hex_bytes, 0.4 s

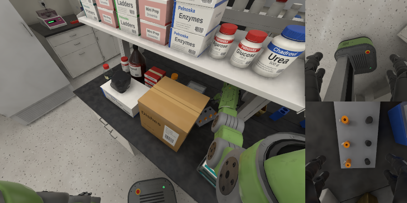R 462 714 495, 0 100 0, -46 0 89, 117, tips 18 -66 147, 18 66 147, -18 66 147, -18 -66 147. L -440 989 -72, 29 96 -3, 12 0 99, 126, tips 18 74 147, 18 -74 147, -18 -74 147, -18 74 147. Base. Head -8 51. Camera 1684, 0 78 62, 100 0 0

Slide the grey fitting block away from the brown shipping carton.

7EA8459A580080080012B800800800800800800800800800800800800800800800800800800000800800800800800800800800800800800800800800800800800
